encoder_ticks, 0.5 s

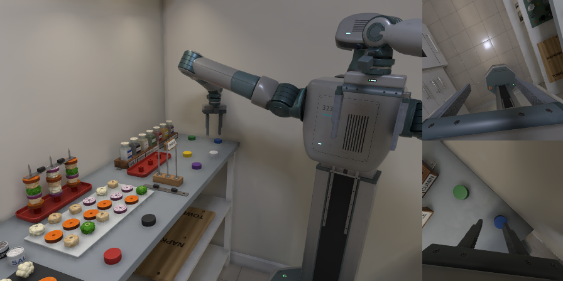R joints 139 66 67 103 -103 -64 -40, -136 -732 59, 0 0 -100, -77 64 -1, 58. L joints 115 29 -71 129 -53 98 -73, 349 94 329, 0 0 -100, 0 -100 0, 128. Torso joints 710. Base. Camera 1161 207 563, -76 -56 -32, -60 80 2
3632,2803,2815,3218,875,1322,1590,58,3358,2378,1241,3519,1448,3166,1217,128,710,0,0,2048

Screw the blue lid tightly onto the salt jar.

3637,2833,2800,3235,903,1323,1584,58,3358,2378,1241,3519,1447,3166,1216,128,710,0,0,2048
